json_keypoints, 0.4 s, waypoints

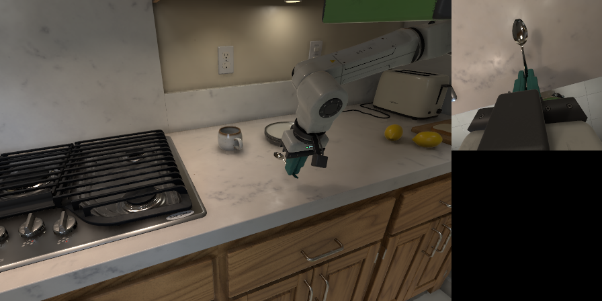R 732 27 67, 37 -5 -93, -13 -99 1, 8. Camera 262 389 401, 84 -31 -44, -36 -93 -2
{"arm": {"points": [687.2, 33.3, 178.0, 733.3, 40.7, 66.6, 729.8, 13.4, 66.8]}}

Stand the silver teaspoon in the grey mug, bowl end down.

{"arm": {"points": [760.0, 36.6, 216.7, 803.9, 59.0, 106.8, 795.5, 41.5, 101.7]}}
